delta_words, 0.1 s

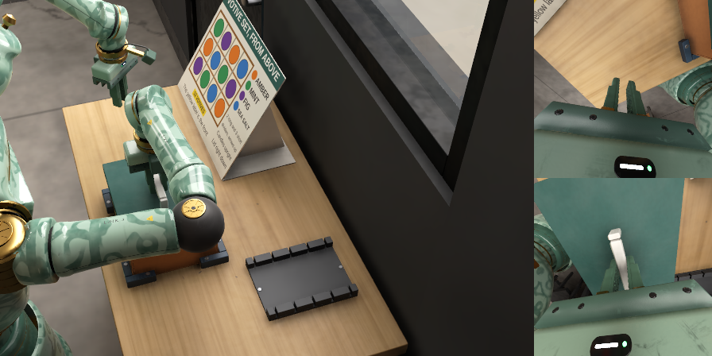R -207 1123 1076, 0 100 0, 94 0 34, 15. L -320 1114 1343, 0 100 0, -43 0 -90, 14. Base. Camera 1258, 1 71 70, 100 -2 0

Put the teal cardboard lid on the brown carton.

R left 1 down 10 near 2 tipaway 0 close 15 L right 0 B500500500
